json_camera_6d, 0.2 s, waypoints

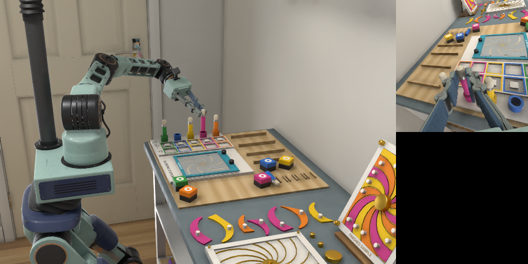R 8 -82 1894, 59 64 -49, -76 24 -61, 17. Base. Camera 747, 0 -93 -37
{"arm": {"position": [0.008, -0.082, 1.894], "rotation": [0.277, -0.727, -0.629, -0.758, 0.237, -0.607], "gripper": 0.017}, "base": [0.000, 0.000, 0.000]}

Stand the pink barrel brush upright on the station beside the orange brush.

{"arm": {"position": [0.008, -0.077, 1.896], "rotation": [0.277, -0.727, -0.629, -0.758, 0.237, -0.608], "gripper": 0.014}, "base": [0.000, 0.000, 0.000]}
